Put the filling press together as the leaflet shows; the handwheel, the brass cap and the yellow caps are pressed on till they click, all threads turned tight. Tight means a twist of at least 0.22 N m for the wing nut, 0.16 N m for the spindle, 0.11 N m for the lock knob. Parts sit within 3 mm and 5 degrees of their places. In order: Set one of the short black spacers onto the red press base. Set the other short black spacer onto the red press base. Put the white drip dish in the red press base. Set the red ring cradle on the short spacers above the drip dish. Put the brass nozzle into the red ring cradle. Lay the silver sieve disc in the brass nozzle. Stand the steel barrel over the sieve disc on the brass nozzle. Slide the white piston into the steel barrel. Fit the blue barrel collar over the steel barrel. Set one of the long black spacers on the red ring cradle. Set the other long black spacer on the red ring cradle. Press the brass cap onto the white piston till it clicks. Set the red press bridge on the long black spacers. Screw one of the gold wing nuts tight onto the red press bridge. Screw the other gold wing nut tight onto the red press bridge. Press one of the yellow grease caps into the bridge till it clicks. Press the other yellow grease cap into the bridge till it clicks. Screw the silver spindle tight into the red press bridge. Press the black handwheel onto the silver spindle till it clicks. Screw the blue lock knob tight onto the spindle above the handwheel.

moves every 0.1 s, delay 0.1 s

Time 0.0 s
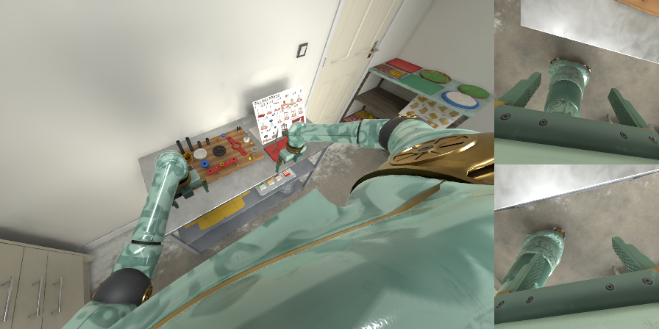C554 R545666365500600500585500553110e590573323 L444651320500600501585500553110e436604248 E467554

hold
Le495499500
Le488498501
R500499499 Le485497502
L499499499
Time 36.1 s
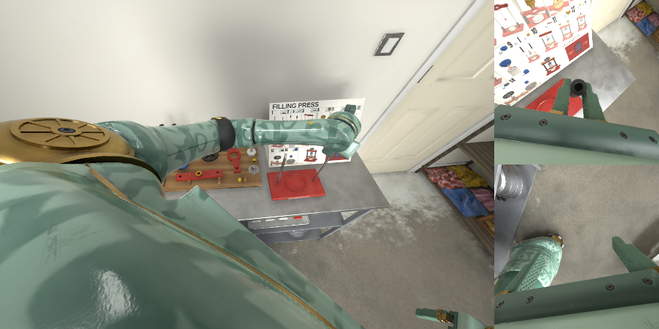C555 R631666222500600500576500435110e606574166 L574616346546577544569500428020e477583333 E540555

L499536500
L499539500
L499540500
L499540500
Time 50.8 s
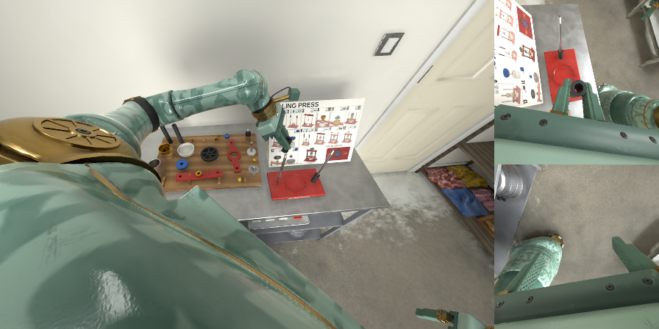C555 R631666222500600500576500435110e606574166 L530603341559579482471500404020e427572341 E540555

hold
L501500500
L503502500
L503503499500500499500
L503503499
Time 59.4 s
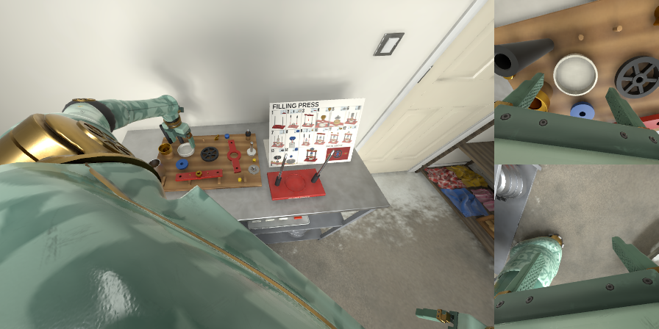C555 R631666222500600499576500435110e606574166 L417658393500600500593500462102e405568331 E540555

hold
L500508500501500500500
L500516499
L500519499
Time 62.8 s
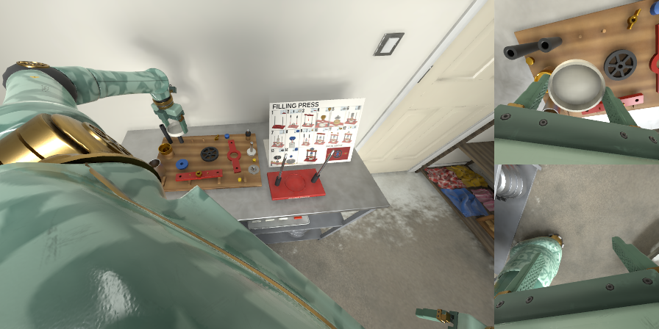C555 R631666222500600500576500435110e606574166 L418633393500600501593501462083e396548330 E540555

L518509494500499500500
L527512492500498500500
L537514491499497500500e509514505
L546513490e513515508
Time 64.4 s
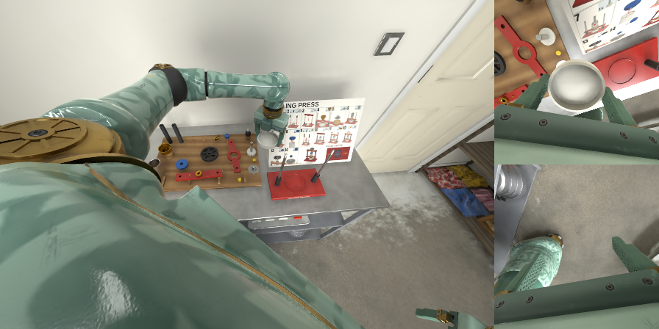C555 R631666222500600499576500435110e606573166 L528615361500600500581500442083e453554351 E540555

L555448467499511500500e550463498
L545450469500510500500e543463494
L536454473500508499500e533464493
L526460477499505499500e527467492
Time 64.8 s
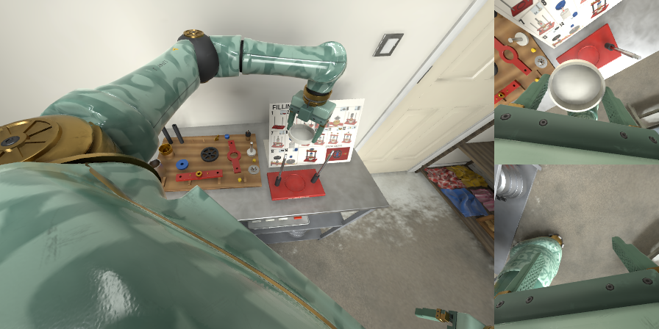C555 R631666222500600500576500435110e605574166 L545597350500600501573500432083e472537349 E540555

L519466482499504500500e518474492
L512475488e514480493
L506485492500501500500
L503491496
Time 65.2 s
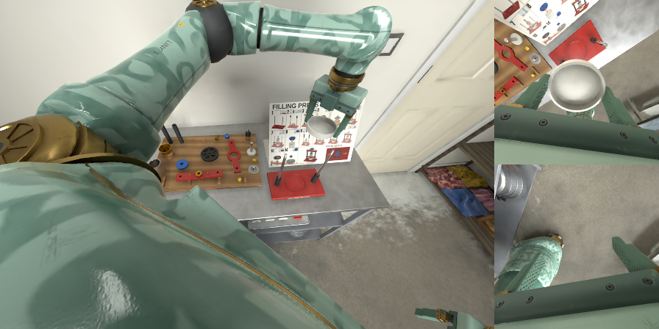C555 R632667222500600500576500435110e605574166 L552586343500600500571500429083e479529346 E540555

hold
hold
hold
hold
L499510500
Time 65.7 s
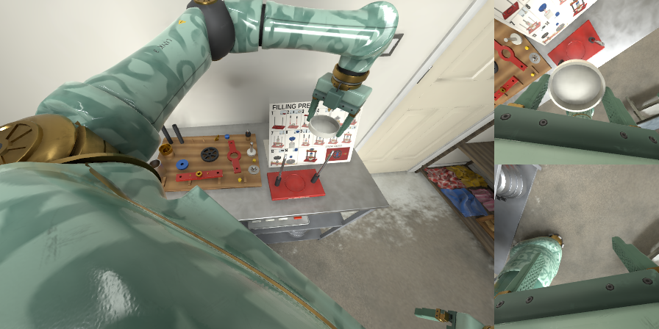C555 R632667222500600500576500435110e605574166 L552586343500600500571500429083e479528346 E540555

L499522500
L499535500
L500543500
L500548500
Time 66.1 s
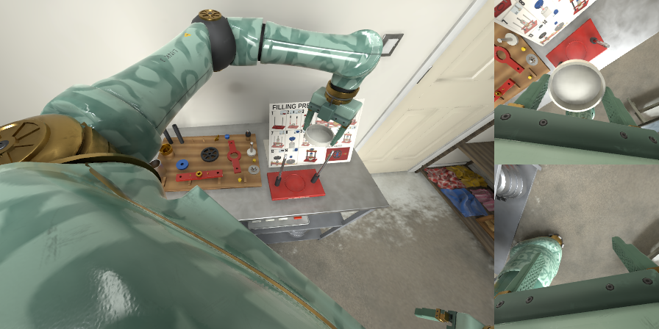C555 R632667222500600499576500435110e605574166 L552603343500600500571500429083e480537347 E540555

L499550500
L499550500
L500549500
L499550500
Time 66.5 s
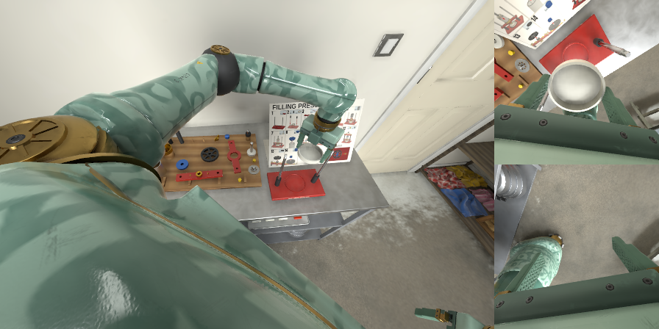C555 R632667222500600500576500435110e605574166 L552622343500600499571500429083e481550345 E540555

L499550500
L499549500
L500549500
L500548500
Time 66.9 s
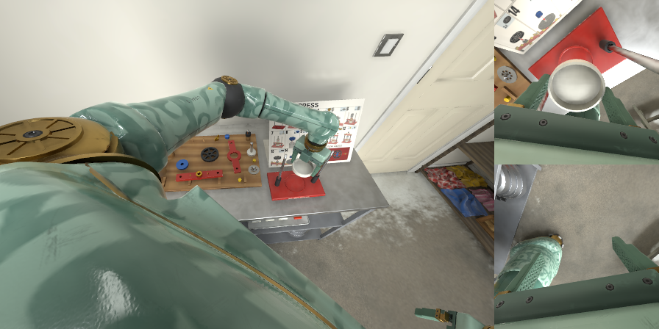C555 R632667222500600499576500435110e605574166 L552645343500600499571500429083e484564340 E540555

L500544500501500500500
L499535500
L499524500
L499512500
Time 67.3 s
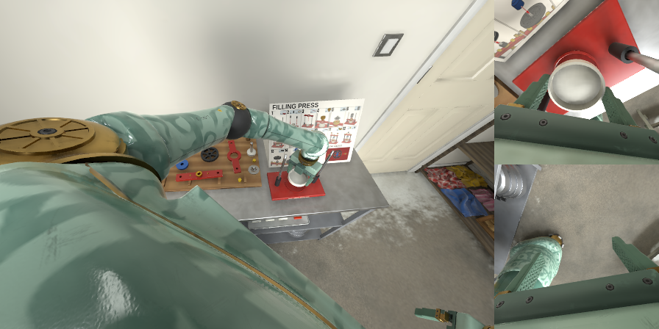C555 R632667222500600500576500435110e605574166 L551661343500600500571500429083e487573334 E540555

L500503500
Le501498503
hold
hold
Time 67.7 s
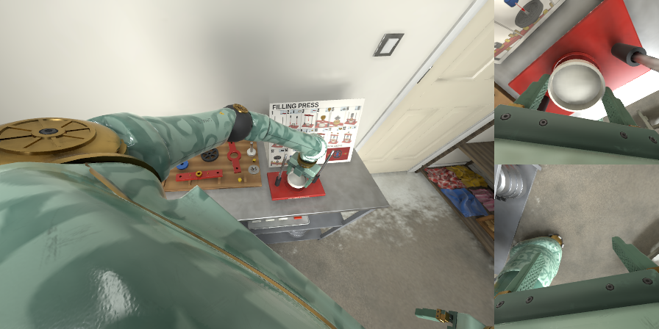C555 R631666222500600499576500435110e605574166 L551661343500600500570500429083e487572334 E540555

hold
L500501500
L500504500
L500505500
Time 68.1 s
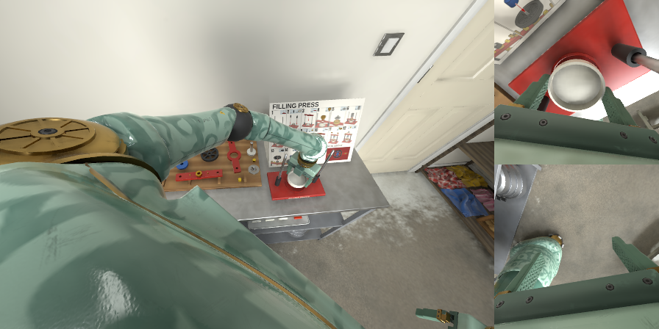C555 R631666222500600500576500435110e606574166 L551662343500600500571500429083e488573334 E540555

L500504500
L500504500
L500504500
L500504500
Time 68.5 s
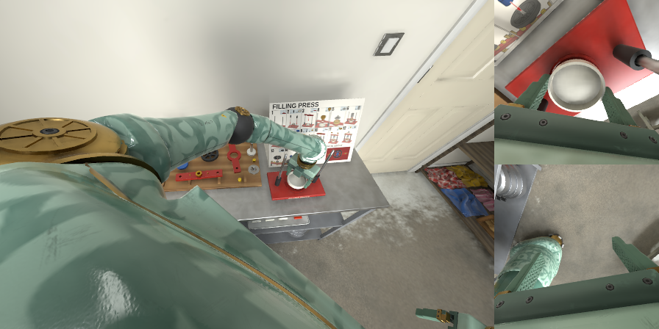C555 R631666222500600500576500435110e606574166 L552664343500600500571500429083e489574332 E540555

L500504500
L500504499
L500504500
L499504500
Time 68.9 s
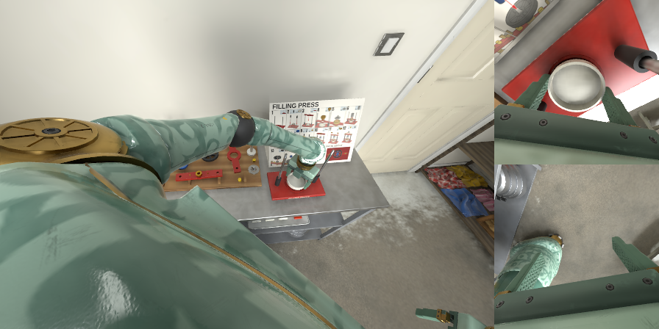C555 R631666222500600500576500435110e606574166 L552666343500600500571500429083e489576331 E540555

L499504500
hold
hold
L500500500
hold
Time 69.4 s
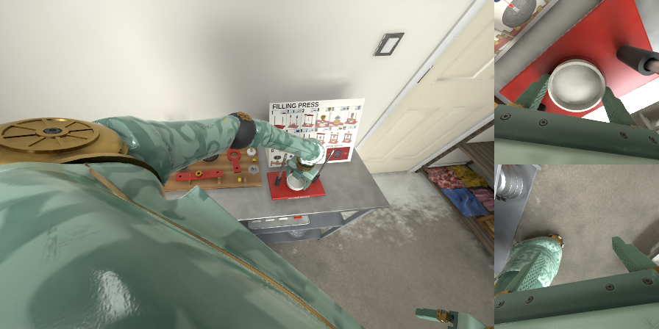C555 R631666222500600500576500435110e606574166 L552667343500600500571500429083e490576330 E540555

hold
L500499499500500500515
hold
hold
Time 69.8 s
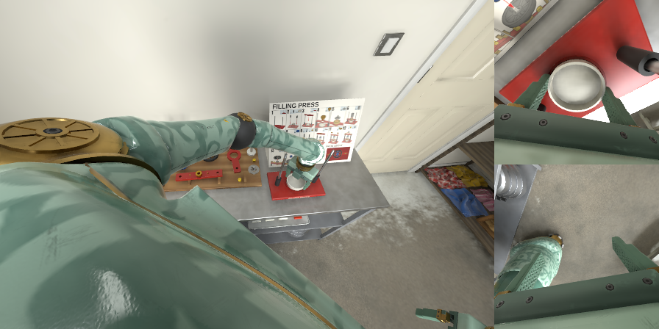C555 R631666222500600499576500435110e606574166 L552667343500600500571500429098e490576330 E540555

hold
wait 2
L499489500
L499476500
L500463501500499500500
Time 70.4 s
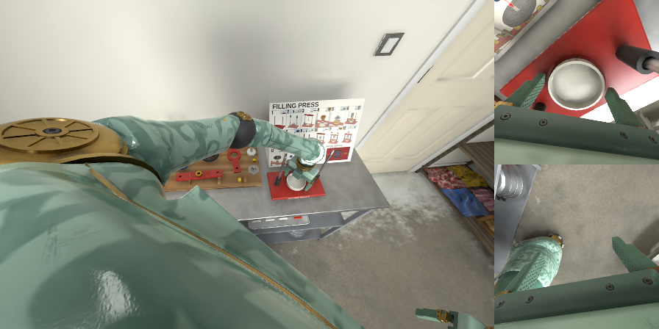C555 R631666222500600500576500435110e605574166 L551664343500600500571500429098e488573334 E540555

L498454501500498500500
L490452505499497500500
L479455511499496500490e473470524
L466466518
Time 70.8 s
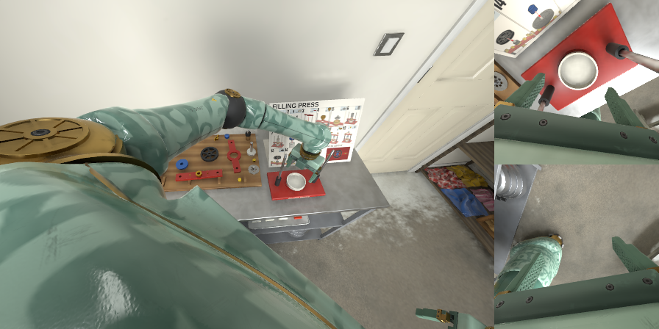C555 R631666222499600500576500435110e605574166 L547642346501600500574500432097e479561344 E540555

L457477523499497501500
L454482525499497501500
L454482526500497500500
L453486526500497500500
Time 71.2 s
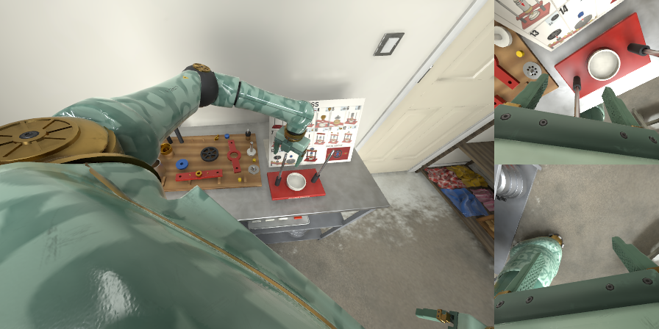C555 R631666222500600500576500435110e606574166 L531634355500600500576500435088e459555350 E540555

L453491526499497501500
L454504525499497501500
L456517524500497500500
L457525524500497500500
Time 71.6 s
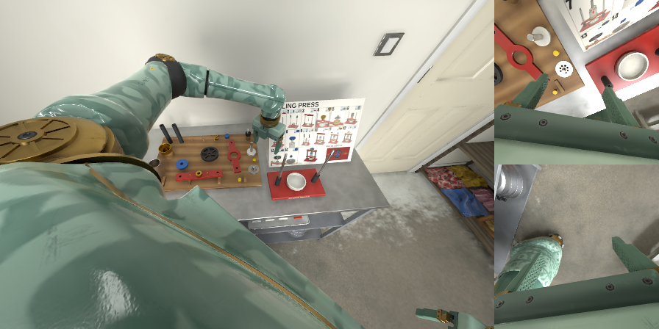C555 R631666222500600500576500435110e606574166 L509635368500600500579499439088e442554351 E540555

L458528523500497501500
L459529522501497501500
L460529523501497500500e485507495
L462529521500497500500
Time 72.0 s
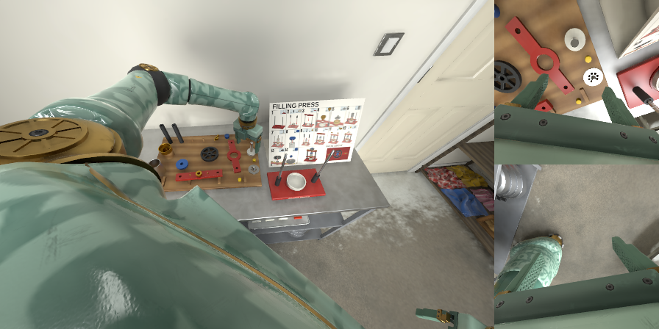C555 R631666222500600500576500435110e606573166 L493646377500600500581500442088e434558349 E540555

L465529519500497500500
L478526512
L490521506501499500500
L498511501
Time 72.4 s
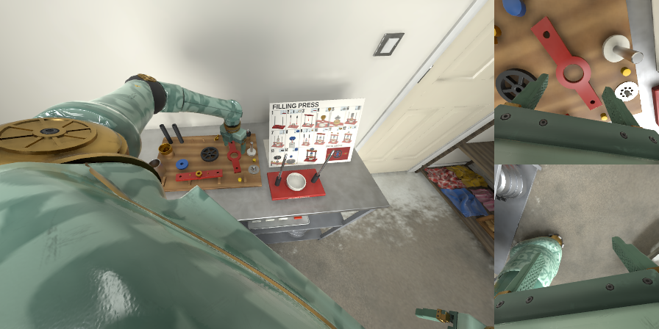C555 R632666222500600499576500435110e606574166 L481658384500600499583499445088e434564347 E540555

hold
L500500499
hold
L500501500
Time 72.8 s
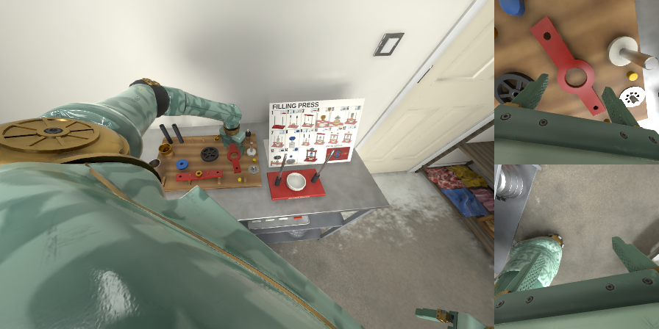C555 R632666222500600500576500435110e606574166 L480660384500600500584500445088e434564347 E540555

L500507500
L499514499
L499517499
L499518500501501500500
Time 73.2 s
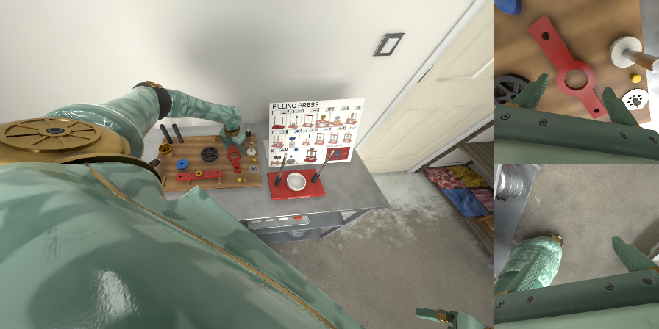C555 R631666222500600500576500435110e606574166 L480665384500600500584500445088e436567346 E540555

L500515500
L499510500
L500504500
hold
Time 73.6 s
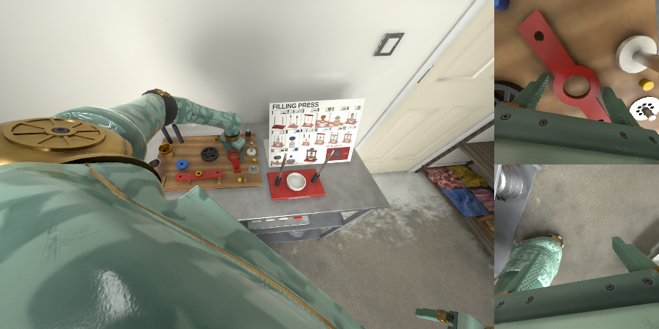C555 R631666222500600500576500435110e606574166 L480670384500600500583500444088e438570345 E540555

hold
hold
L499500500500500500470
hold
hold
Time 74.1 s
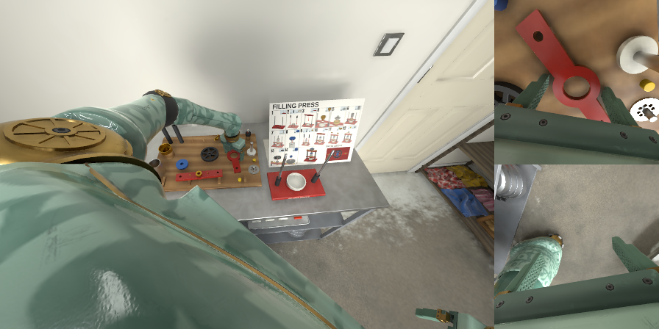C555 R631666222500600500576500435110e606574166 L480670384500600500583500444069e438570345 E540555

hold
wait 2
L500489499
L501477499
L502464499499501500500
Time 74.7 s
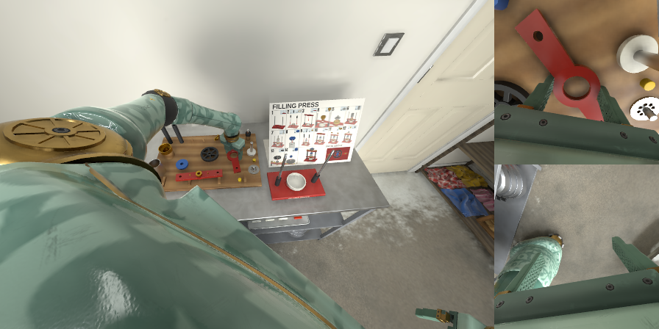C555 R631666222500600499576500435110e606574166 L480666384500600501583501444069e435567346 E540555

L504455497499503500500
L509450495500507500500e485473505
L514450492500511500500e489474504
L518455489499514500500
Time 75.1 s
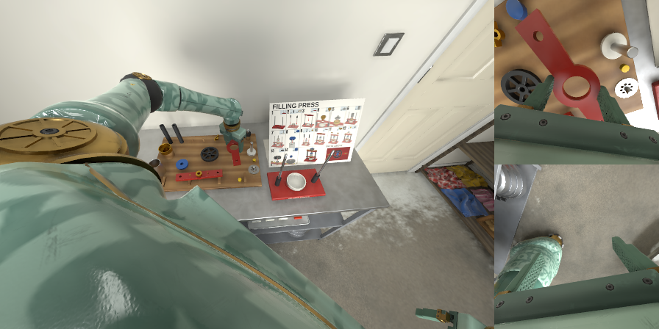C555 R631666222500600499576500435110e606574166 L483648382500600501578501438069e429556348 E540555

L521460488499516500500
L521467488499517500500
L521471488499517500500
L522472488500517500500
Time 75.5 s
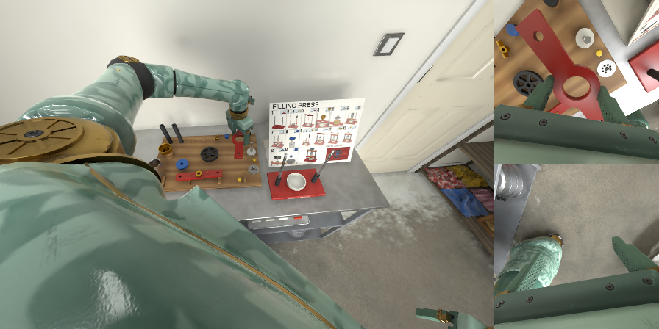C555 R631666222500600499576500435110e606574166 L492630377500600500559500419069e430551349 E540555

L522474488500517500500
L521474488500517500500
L521474488500517500500
L521475487500516500500
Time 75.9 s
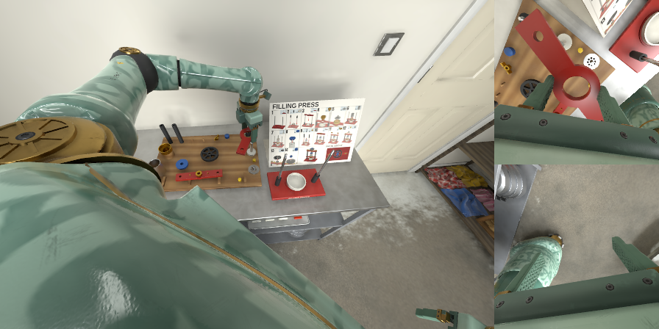C555 R631666222500600499576500435110e606574166 L500620372500600500539500408069e434548350 E540555

L521475488500516500500
L522476488500517500500
L523478487499517500500
L524481486499517500500
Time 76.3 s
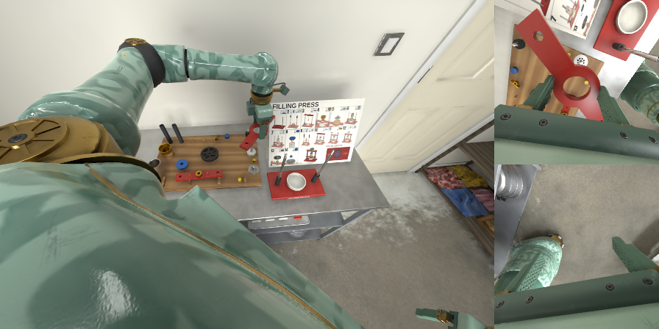C555 R631666222500600499576500435110e606574166 L511609366500600500511500401069e441544352 E540555

L525483485500516500500
L526485485500516500500
L526487485500516500500
L527490485500517499500e524494500
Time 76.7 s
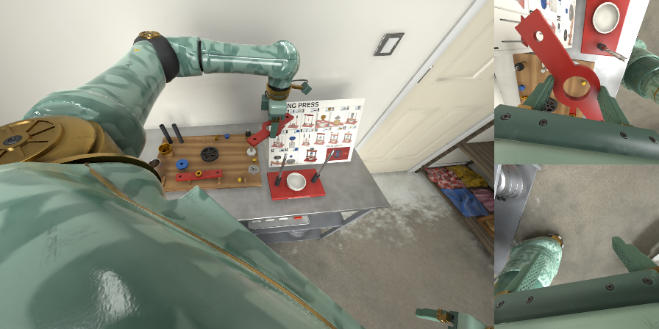C555 R631666222500600499576500435110e606574166 L523603360499600500486500401069e451542352 E540555

L528492483500517499500
L529494483500516500500
L530495483500516500500
L530497483500517499500
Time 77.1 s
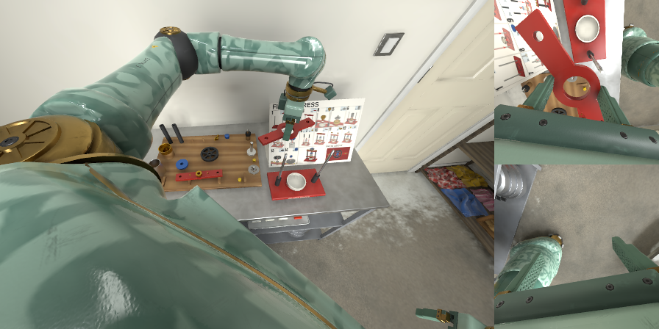C555 R631666222500600499576500435110e606574166 L534600353500600500464499407069e463541351 E540555

L529498483501517499500
L528499483501516500500
L527500484500514500500
L520504488500511499500
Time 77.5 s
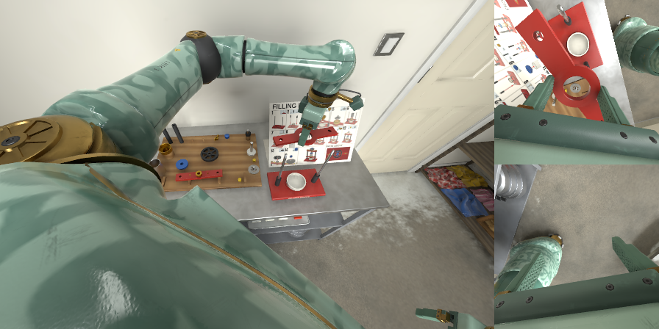C555 R631666222500600499576500435110e606574166 L548600345500600500440500420069e476543348 E540555

L511507493500507499500
L504505497
hold
hold
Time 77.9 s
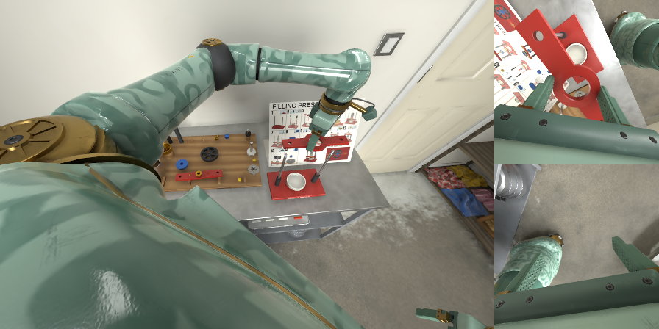C555 R631666222500600499576500435110e606574166 L551602343500600500435500424069e479545347 E540555

hold
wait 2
L500501501
L500504501
L500505501
